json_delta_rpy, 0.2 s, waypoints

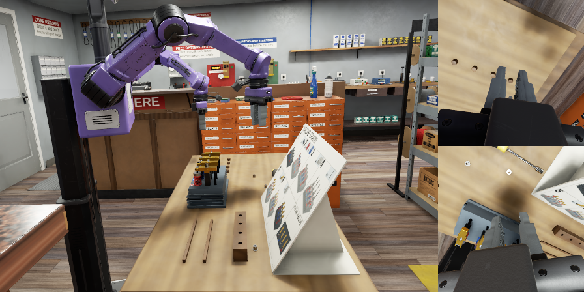R 583 -217 271, 0 0 -100, 42 -91 0, 26. L 434 183 196, 0 0 -100, 7 100 0, 17. Base. Camera 231 -1293 474, 18 95 -25, 98 -20 -5

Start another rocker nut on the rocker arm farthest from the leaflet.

{"right": {"position": {"x": 7.9, "y": 39.2, "z": -50.0}, "rotation": {"roll": 0.1, "pitch": -0.2, "yaw": 27.3}}, "left": {"position": {"x": 0.3, "y": -0.1, "z": -0.1}, "rotation": {"roll": 0.0, "pitch": 0.2, "yaw": 0.5}}, "base": {"forward": 0.0, "left": 0.0, "turn_left": 0.1}}
